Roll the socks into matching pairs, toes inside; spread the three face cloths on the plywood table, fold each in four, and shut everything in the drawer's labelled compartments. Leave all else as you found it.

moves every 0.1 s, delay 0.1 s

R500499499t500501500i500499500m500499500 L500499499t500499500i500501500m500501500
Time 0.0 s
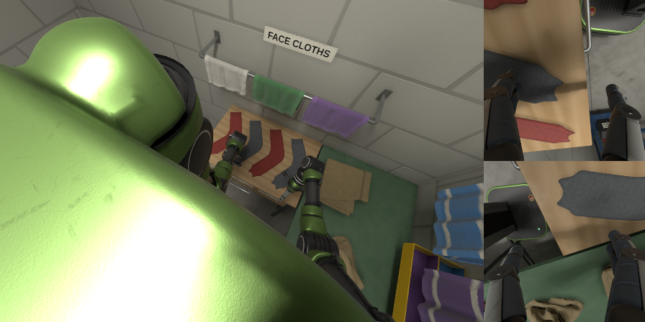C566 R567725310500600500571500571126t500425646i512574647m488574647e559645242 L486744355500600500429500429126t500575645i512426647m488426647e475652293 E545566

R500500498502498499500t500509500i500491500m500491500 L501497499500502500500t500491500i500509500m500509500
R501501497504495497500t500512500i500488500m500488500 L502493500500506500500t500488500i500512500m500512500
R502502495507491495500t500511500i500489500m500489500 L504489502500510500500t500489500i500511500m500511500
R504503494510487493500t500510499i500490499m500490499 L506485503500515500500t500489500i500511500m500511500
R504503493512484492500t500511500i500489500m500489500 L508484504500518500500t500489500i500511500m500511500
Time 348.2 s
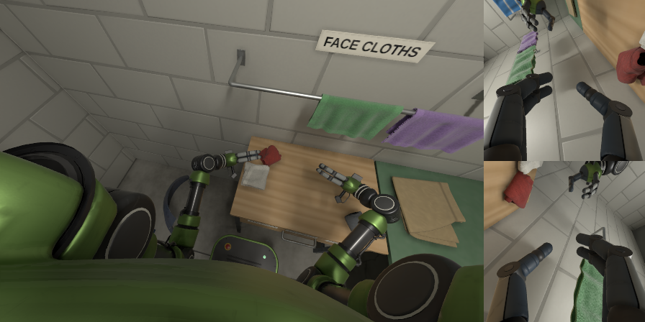C560 R578655329424501565456426449036t500473645i512526646m488526646e551657226 L514662348598497520492587549036t500527645i512474646m488474646e444656244 E514560

R488485510510509518500 L515476499506494487500
R489486509510509518500 L515477498506494487500
R490487508509509518500 L515478498505494487500
R491487508509509518500 L514479499505494487500
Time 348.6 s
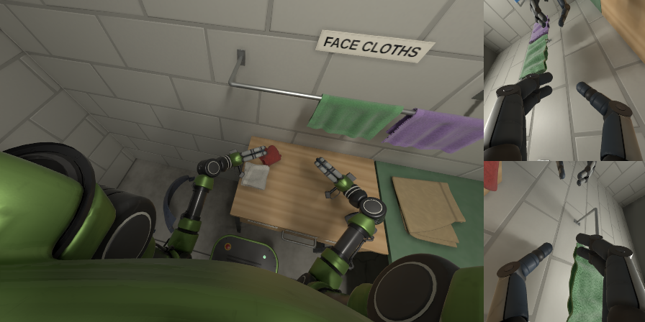C560 R575650332432481570464425445036t500473645i512526646m488526646e547656222 L518654348595483526501584554036t500527645i512474646m488474646e443656241 E514560

R492488508508509518500 L513480499504494487500
R492488507507509519500 L512482499504494487500
R493489506506509518500 L512483498503494488500
R495491505505509517500 L511485499503494489500
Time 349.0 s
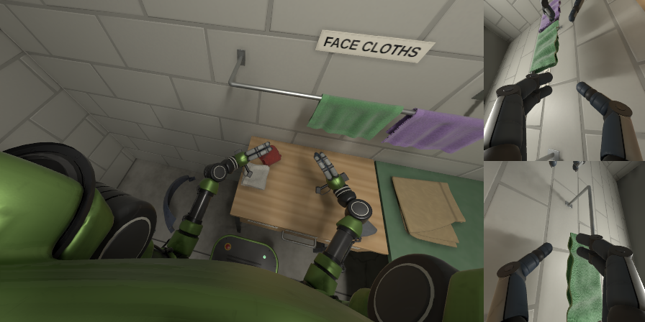C560 R573645336448458574476423440036t500473645i512526646m488526646e544656217 L524646349589466531510580559036t500527645i512474646m488474646e441655240 E514560

R496492504505508515500 L509488499502495490500
R496494503504506512500 L506491499502496492500
R497496502503504508500 L504493499
L502496499501499497500
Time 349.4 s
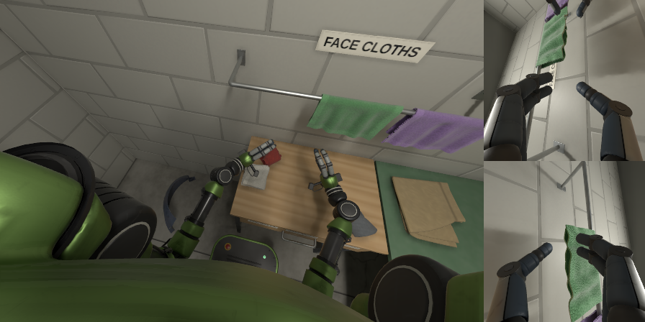C560 R572642338461448576483423438036t500473645i512526646m488526646e543655213 L526643349583456535515577562036t500527645i512474646m488474646e439655241 E514560

hold
R500499499
hold
hold
B500496500
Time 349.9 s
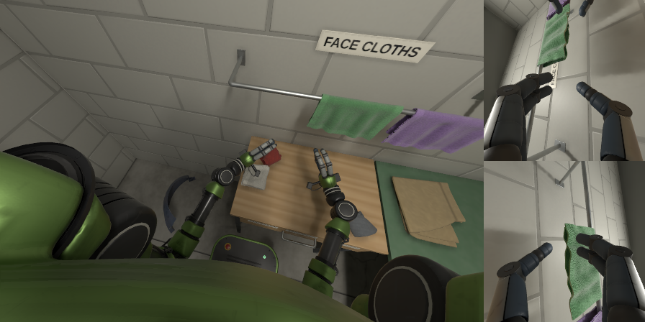C560 R571642338464446576485423438036t500473645i512526646m488526646e543655212 L527642349581454535516576562036t500527645i512474646m488474646e439655241 E514560

B500485500
B500470499
B500456499
B499448499
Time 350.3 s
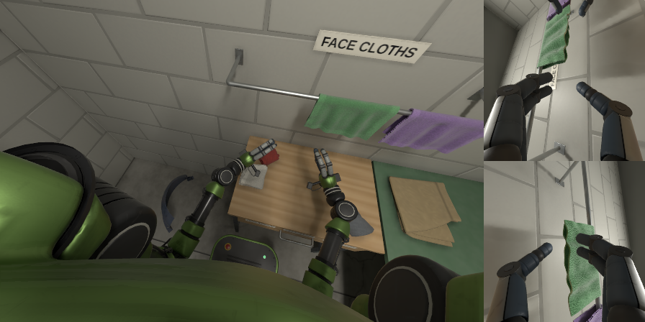C560 R573642338464446576484423438036t500473645i512526646m488526646e547655211 L528642348581454535517576562036t500527645i512474646m488474646e444655240 E514560

B499447499
L500499498 B500453499
B500463499
B500477500
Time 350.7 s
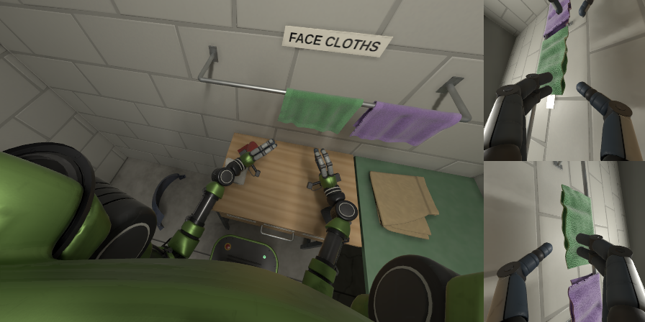C561 R574642338464445576485423437036t500473645i512526646m488526646e544655213 L530642349582454535516576563036t500527645i512474646m488474646e440655242 E514560

hold
hold
hold
hold
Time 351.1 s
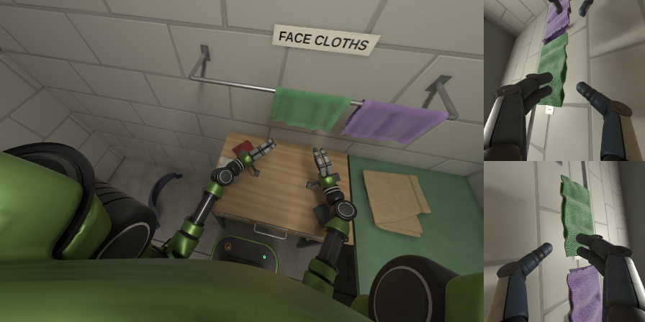C560 R571642341464446576485423438036t500473645i512526646m488526646e542655215 L526642351581454535516576562036t500527645i512474646m488474646e438656244 E514560

hold
hold
hold
R499499499
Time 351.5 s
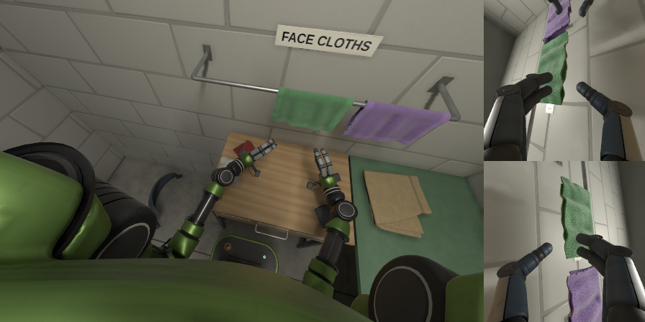C560 R574642340464446576485423438036t500473645i512526646m488526646e546655214 L529642351581454536516576562036t500527645i512474646m488474646e442656243 E514560

hold
hold
hold
hold
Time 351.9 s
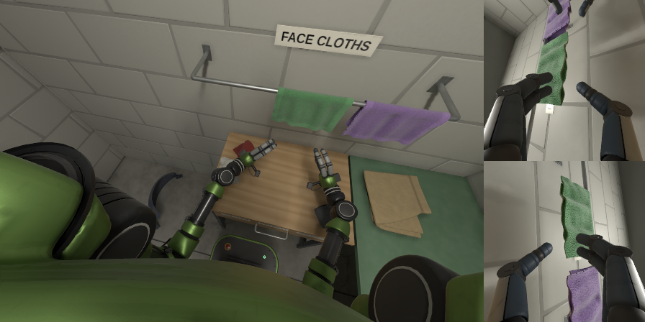C560 R573642340464446576485423438036t500473645i512526646m488526646e544655214 L528642351581454535516576562036t500527645i512474646m488474646e440656243 E514560

R503497507502500500500 L502496506502500500500
R505494515503500499500 L503492514503500499500
R507489524505500499500 L504486523505500499500
R509486528506500499500 L505482528506500499500
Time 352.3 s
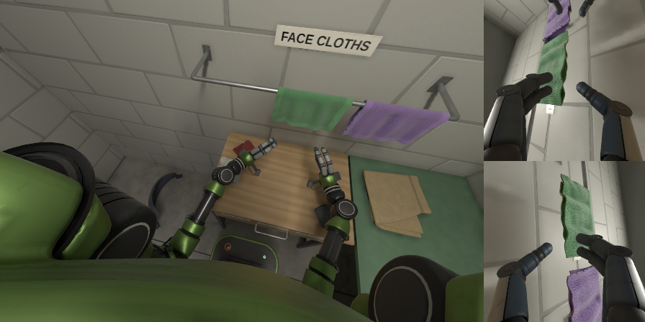C560 R573642342464445575484424437036t500473645i512526646m488526646e545655216 L528642352581454535516576563036t500527645i512474646m488474646e441656245 E514560

R508483526507500499500 L505479526507499499500
R507482521508500498500 L504478521507499499500
R504479515507500498500 L503476515507499498500
R502477510507500498500 L502475510507500498500
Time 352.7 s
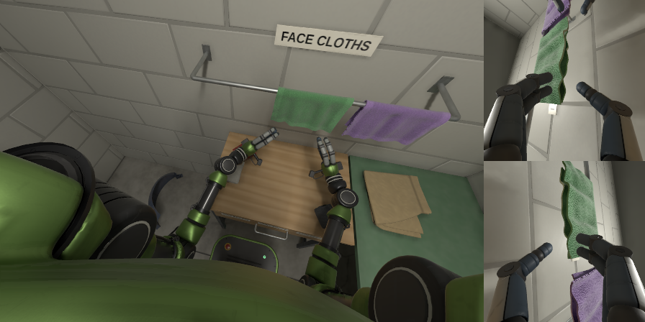C560 R576637350463440571484429432036t500473645i512526646m488526646e551657224 L530636360581450532517571568036t500527645i512474646m488474646e446657253 E514560

R501476506506500498500 L501475506506500498500
R501478503505500499500 L500477503505500499500
R500479500 L500479501504500499500
R499481498502500500500 L500481499
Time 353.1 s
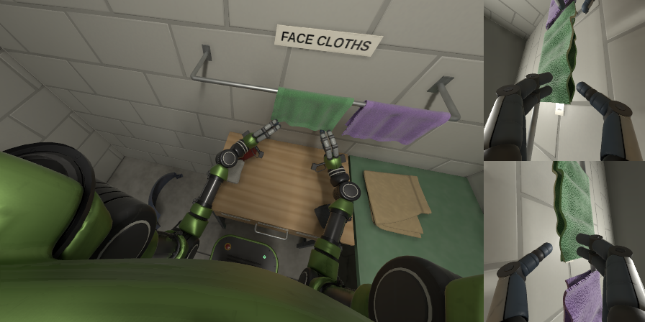C560 R577629354461435566482435426036t500473645i512526646m488526646e553657229 L531627364580446528518565574036t500527645i512474646m488474646e448657258 E514560

R498483496502500499500 L499483498502500499500
R498485494 L499485497
R498486493502500499500 L499486496502500500500
R498488492 L499488496
